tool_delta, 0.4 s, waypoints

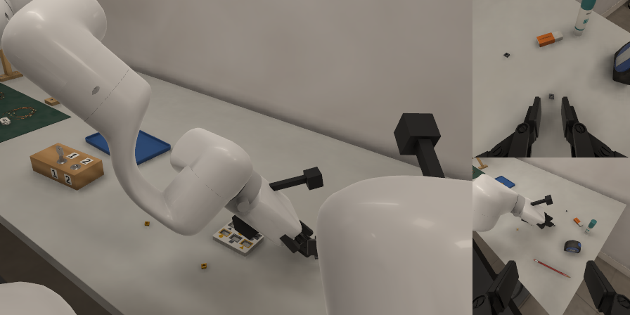R 148 282 332, -2 59 81, 100 1 2, 89. L 125 506 601, 70 71 12, 16 0 -99, 30. Camera 556, 1 50 87, 100 -2 0

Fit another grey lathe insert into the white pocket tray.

R500500500 L504502534500500500489
